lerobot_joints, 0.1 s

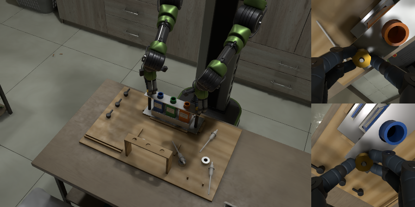R joints -13 35 43 -21 -109 -35, 603 -134 157, 4 4 -100, 69 72 5, 18, tips 0 -19 145, 12 16 146, -12 16 146. L joints -7 33 46 28 -104 49, 603 116 156, 4 3 -100, -75 -66 -5, 17, tips 0 17 144, 12 -17 146, -12 -16 146. Torso joints 835. Base. Camera 1626 398 1298, -61 -30 -73, -45 89 1
{"right_j1.pos": -13.1, "right_j2.pos": 35.2, "right_j3.pos": 43.0, "right_j4.pos": -20.7, "right_j5.pos": -108.9, "right_j6.pos": -34.7, "right_grip.pos": 14, "right_thumb_x.pos": 0.0, "right_thumb_y.pos": -18.8, "right_thumb_z.pos": 144.6, "right_index_x.pos": 11.5, "right_index_y.pos": 16.4, "right_index_z.pos": 146.2, "right_middle_x.pos": -11.5, "right_middle_y.pos": 16.3, "right_middle_z.pos": 146.1, "left_j1.pos": -6.7, "left_j2.pos": 33.4, "left_j3.pos": 46.0, "left_j4.pos": 27.6, "left_j5.pos": -103.9, "left_j6.pos": 49.1, "left_grip.pos": 14, "left_thumb_x.pos": 0.0, "left_thumb_y.pos": 17.5, "left_thumb_z.pos": 144.1, "left_index_x.pos": 11.5, "left_index_y.pos": -17.3, "left_index_z.pos": 145.9, "left_middle_x.pos": -11.5, "left_middle_y.pos": -16.4, "left_middle_z.pos": 145.8, "t1.pos": 835.2, "forward.pos": 0.0, "left.pos": 0.0, "turn_left.pos": 0.0}

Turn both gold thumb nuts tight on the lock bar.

{"right_j1.pos": -12.1, "right_j2.pos": 36.2, "right_j3.pos": 41.3, "right_j4.pos": -15.1, "right_j5.pos": -111.1, "right_j6.pos": -24.7, "right_grip.pos": 2, "right_thumb_x.pos": 0.0, "right_thumb_y.pos": -11.8, "right_thumb_z.pos": 142.6, "right_index_x.pos": 11.5, "right_index_y.pos": 10.4, "right_index_z.pos": 144.2, "right_middle_x.pos": -11.5, "right_middle_y.pos": 11.3, "right_middle_z.pos": 144.1, "left_j1.pos": -7.8, "left_j2.pos": 36.4, "left_j3.pos": 40.9, "left_j4.pos": 22.3, "left_j5.pos": -107.4, "left_j6.pos": 37.9, "left_grip.pos": 2, "left_thumb_x.pos": 0.0, "left_thumb_y.pos": 6.4, "left_thumb_z.pos": 140.1, "left_index_x.pos": 11.5, "left_index_y.pos": -6.6, "left_index_z.pos": 142.9, "left_middle_x.pos": -11.5, "left_middle_y.pos": -6.9, "left_middle_z.pos": 142.5, "t1.pos": 835.1, "forward.pos": 0.0, "left.pos": 0.0, "turn_left.pos": 0.0}
